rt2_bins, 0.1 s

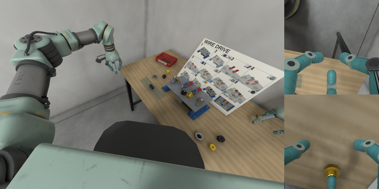R 374 -633 33, 1 -1 -100, 86 51 1, 87, tips 0 -51 147, 44 25 147, -46 27 146. L 608 267 111, 0 1 -100, 13 99 1, 33, tips 0 24 146, 21 -13 147, -21 -12 147. Base. Camera 99 9 541, 60 8 -80, 14 -99 0

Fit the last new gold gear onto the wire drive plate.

0 126 130 128 128 128 128 103 128 128 128 128 128 128 128 128 128 128 128 128 128 128 128 195 128 128 128 128 128 128 128 128 128 128 128 128
